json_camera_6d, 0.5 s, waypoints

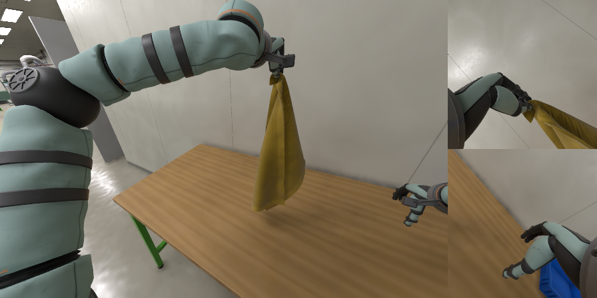R 495 166 413, 14 81 57, 47 -56 69, 68, tips 13 -1 105, 17 80 105, 4 80 105. L 144 -206 395, 45 32 83, -35 92 -16, 0, tips 12 -30 105, 19 -41 105, 4 -42 106. Base. Head 35 22. Camera 602, -7 -88 -47
{"right": {"position": [0.495, 0.166, 0.413], "rotation": [-0.875, -0.171, 0.453, 0.465, -0.560, 0.686], "gripper": 0.068, "thumb": [0.013, -0.001, 0.105], "index": [0.017, 0.080, 0.105], "middle": [0.004, 0.080, 0.105]}, "left": {"position": [0.144, -0.206, 0.395], "rotation": [0.817, 0.219, -0.533, -0.353, 0.921, -0.164], "gripper": 0.000, "thumb": [0.012, -0.030, 0.105], "index": [0.019, -0.041, 0.105], "middle": [0.004, -0.042, 0.106]}, "base": [0.000, 0.000, 0.000], "head": [0.610, 0.385]}

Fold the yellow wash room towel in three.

{"right": {"position": [0.496, 0.166, 0.413], "rotation": [-0.875, -0.172, 0.453, 0.465, -0.560, 0.686], "gripper": 0.068, "thumb": [0.013, -0.001, 0.105], "index": [0.017, 0.080, 0.105], "middle": [0.004, 0.080, 0.105]}, "left": {"position": [0.146, -0.206, 0.395], "rotation": [0.818, 0.219, -0.532, -0.354, 0.921, -0.164], "gripper": 0.000, "thumb": [0.017, -0.061, 0.090], "index": [0.014, -0.020, 0.093], "middle": [0.004, -0.030, 0.099]}, "base": [0.000, 0.000, 0.000], "head": [0.609, 0.385]}
